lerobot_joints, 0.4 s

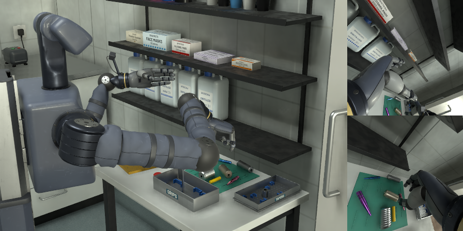R joints 75 7 -77 87 30 -96 78, 605 33 904, 12 -6 -99, 98 -15 12, 22, tips 15 21 124, 15 73 125, 6 43 74, -10 40 66, -22 39 60. L joints 11 24 38 122 77 -64 64, 500 349 1108, 49 -86 9, -87 -50 0, 96, tips 15 12 123, 21 -106 124, 4 -106 125, -13 -107 122, -28 -104 102. Torso joints 619. Camera -145 -1388 1589, 35 88 -33, 93 -37 -2
{"right_j1.pos": 74.9, "right_j2.pos": 7.4, "right_j3.pos": -77.0, "right_j4.pos": 87.5, "right_j5.pos": 29.8, "right_j6.pos": -96.1, "right_j7.pos": 78.5, "right_grip.pos": 23, "right_thumb_x.pos": 14.9, "right_thumb_y.pos": 20.9, "right_thumb_z.pos": 124.3, "right_index_x.pos": 15.0, "right_index_y.pos": 73.0, "right_index_z.pos": 125.1, "right_middle_x.pos": 6.4, "right_middle_y.pos": 43.4, "right_middle_z.pos": 74.4, "right_ring_x.pos": -10.0, "right_ring_y.pos": 40.3, "right_ring_z.pos": 66.3, "right_little_x.pos": -21.6, "right_little_y.pos": 39.1, "right_little_z.pos": 59.9, "left_j1.pos": 11.3, "left_j2.pos": 24.5, "left_j3.pos": 38.1, "left_j4.pos": 122.3, "left_j5.pos": 77.3, "left_j6.pos": -64.4, "left_j7.pos": 64.3, "left_grip.pos": 100, "left_thumb_x.pos": 15.0, "left_thumb_y.pos": 12.0, "left_thumb_z.pos": 123.1, "left_index_x.pos": 21.1, "left_index_y.pos": -105.6, "left_index_z.pos": 124.2, "left_middle_x.pos": 4.0, "left_middle_y.pos": -106.2, "left_middle_z.pos": 125.3, "left_ring_x.pos": -12.6, "left_ring_y.pos": -106.9, "left_ring_z.pos": 121.5, "left_little_x.pos": -28.1, "left_little_y.pos": -104.4, "left_little_z.pos": 102.2, "t1.pos": 618.5}

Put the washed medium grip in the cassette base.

{"right_j1.pos": 74.3, "right_j2.pos": 2.3, "right_j3.pos": -82.5, "right_j4.pos": 80.5, "right_j5.pos": 27.0, "right_j6.pos": -95.5, "right_j7.pos": 73.8, "right_grip.pos": 24, "right_thumb_x.pos": 14.8, "right_thumb_y.pos": 20.6, "right_thumb_z.pos": 124.3, "right_index_x.pos": 14.9, "right_index_y.pos": 73.3, "right_index_z.pos": 125.2, "right_middle_x.pos": 6.4, "right_middle_y.pos": 43.4, "right_middle_z.pos": 74.5, "right_ring_x.pos": -10.0, "right_ring_y.pos": 40.4, "right_ring_z.pos": 66.4, "right_little_x.pos": -21.4, "right_little_y.pos": 39.1, "right_little_z.pos": 60.0, "left_j1.pos": 11.3, "left_j2.pos": 24.5, "left_j3.pos": 38.1, "left_j4.pos": 122.4, "left_j5.pos": 77.3, "left_j6.pos": -64.4, "left_j7.pos": 64.3, "left_grip.pos": 100, "left_thumb_x.pos": 15.0, "left_thumb_y.pos": 12.0, "left_thumb_z.pos": 123.1, "left_index_x.pos": 21.1, "left_index_y.pos": -105.6, "left_index_z.pos": 124.2, "left_middle_x.pos": 4.0, "left_middle_y.pos": -106.2, "left_middle_z.pos": 125.3, "left_ring_x.pos": -12.6, "left_ring_y.pos": -106.9, "left_ring_z.pos": 121.5, "left_little_x.pos": -28.1, "left_little_y.pos": -104.4, "left_little_z.pos": 102.2, "t1.pos": 618.6}
